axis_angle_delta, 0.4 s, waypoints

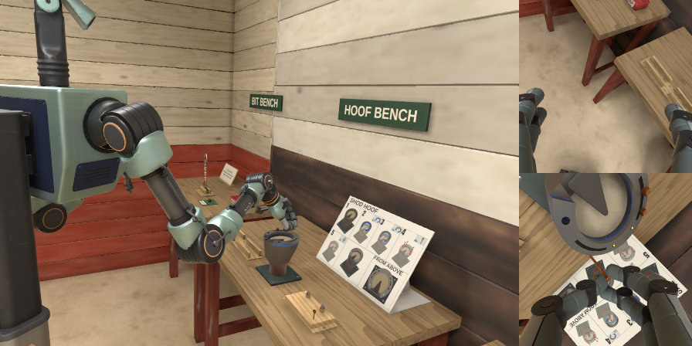R 634 -394 222, 61 -27 -74, 78 37 51, 0, tips 0 -6 144, 12 8 147, -12 0 143. L 546 235 279, 67 -1 -75, 27 -93 25, 126, tips 0 75 145, 12 -74 147, -12 -74 147. Base. Camera -456 -837 675, 86 46 -22, 48 -87 4

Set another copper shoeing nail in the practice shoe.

right position: 0.0 -0.1 -0.5; rotation: 0.95 -0.29 0.09 0.3; thumb: 0.0 1.6 -0.9; index: 0.0 -1.9 -0.9; middle: 0.0 -0.7 -0.5
left position: -0.1 -0.1 0.0; gripper: 12.6; thumb: 0.0 0.0 0.0; index: 0.0 0.1 0.0; middle: 0.0 0.1 0.0
base: 0.0 0.0 0.0
